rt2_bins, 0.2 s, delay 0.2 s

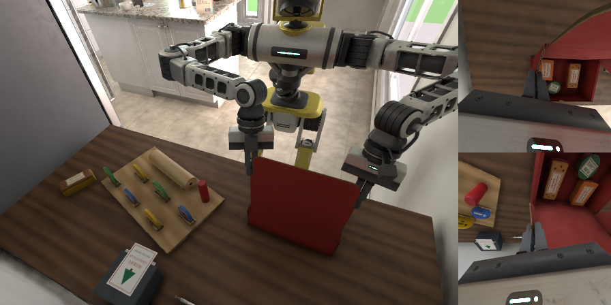R 507 0 1014, 32 11 -94, -32 95 0, 4. L 519 261 1014, 33 -8 -94, -23 -97 0, 2. Base. Camera 914 131 1519, -64 -30 -71, -37 93 -6

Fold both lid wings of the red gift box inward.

0 122 123 148 129 126 138 171 128 129 130 128 128 124 171 128 128 128
